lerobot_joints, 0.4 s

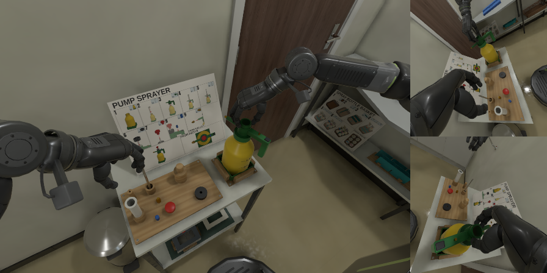R joints 98 52 -94 99 107 -56 -21, 484 -160 253, 0 -1 -100, 44 90 -1, 31, tips 14 24 124, 24 70 126, 6 69 125, -10 41 60, -21 41 54. L joints 85 62 -67 104 109 -75 -27, 438 222 303, 0 -1 -100, -35 94 -1, 44, tips 15 -17 124, 24 -76 125, 6 -76 125, -10 -40 66, -22 -39 59. Torso joints 341. Base. Camera 165 182 703, 55 -33 -76, -48 -88 3
{"right_j1.pos": 98.5, "right_j2.pos": 51.6, "right_j3.pos": -94.1, "right_j4.pos": 98.9, "right_j5.pos": 107.0, "right_j6.pos": -56.3, "right_j7.pos": -20.5, "right_grip.pos": 32, "right_thumb_x.pos": 13.9, "right_thumb_y.pos": 24.0, "right_thumb_z.pos": 124.3, "right_index_x.pos": 24.3, "right_index_y.pos": 70.3, "right_index_z.pos": 125.5, "right_middle_x.pos": 5.8, "right_middle_y.pos": 69.3, "right_middle_z.pos": 124.9, "right_ring_x.pos": -9.6, "right_ring_y.pos": 41.0, "right_ring_z.pos": 59.8, "right_little_x.pos": -21.1, "right_little_y.pos": 40.7, "right_little_z.pos": 54.4, "left_j1.pos": 85.5, "left_j2.pos": 61.5, "left_j3.pos": -67.4, "left_j4.pos": 103.6, "left_j5.pos": 108.7, "left_j6.pos": -74.6, "left_j7.pos": -27.1, "left_grip.pos": 46, "left_thumb_x.pos": 14.9, "left_thumb_y.pos": -17.5, "left_thumb_z.pos": 124.4, "left_index_x.pos": 23.9, "left_index_y.pos": -76.4, "left_index_z.pos": 125.4, "left_middle_x.pos": 6.3, "left_middle_y.pos": -76.5, "left_middle_z.pos": 125.2, "left_ring_x.pos": -9.9, "left_ring_y.pos": -40.2, "left_ring_z.pos": 66.4, "left_little_x.pos": -21.7, "left_little_y.pos": -39.0, "left_little_z.pos": 59.4, "t1.pos": 341.4, "forward.pos": 0.0, "left.pos": 0.0, "turn_left.pos": 0.0}

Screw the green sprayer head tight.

{"right_j1.pos": 107.4, "right_j2.pos": 51.7, "right_j3.pos": -104.5, "right_j4.pos": 112.7, "right_j5.pos": 75.0, "right_j6.pos": -55.2, "right_j7.pos": 42.1, "right_grip.pos": 16, "right_thumb_x.pos": 16.9, "right_thumb_y.pos": 30.2, "right_thumb_z.pos": 123.3, "right_index_x.pos": 23.3, "right_index_y.pos": 64.3, "right_index_z.pos": 124.5, "right_middle_x.pos": 5.8, "right_middle_y.pos": 65.3, "right_middle_z.pos": 124.9, "right_ring_x.pos": -9.6, "right_ring_y.pos": 41.0, "right_ring_z.pos": 60.8, "right_little_x.pos": -21.1, "right_little_y.pos": 39.7, "right_little_z.pos": 55.4, "left_j1.pos": 85.4, "left_j2.pos": 61.5, "left_j3.pos": -67.6, "left_j4.pos": 103.5, "left_j5.pos": 108.6, "left_j6.pos": -74.6, "left_j7.pos": -27.2, "left_grip.pos": 46, "left_thumb_x.pos": 14.8, "left_thumb_y.pos": -17.8, "left_thumb_z.pos": 124.4, "left_index_x.pos": 23.9, "left_index_y.pos": -76.6, "left_index_z.pos": 125.4, "left_middle_x.pos": 6.3, "left_middle_y.pos": -76.5, "left_middle_z.pos": 125.2, "left_ring_x.pos": -9.9, "left_ring_y.pos": -40.2, "left_ring_z.pos": 66.6, "left_little_x.pos": -21.4, "left_little_y.pos": -38.9, "left_little_z.pos": 59.1, "t1.pos": 340.4, "forward.pos": -0.1, "left.pos": -0.1, "turn_left.pos": 0.0}
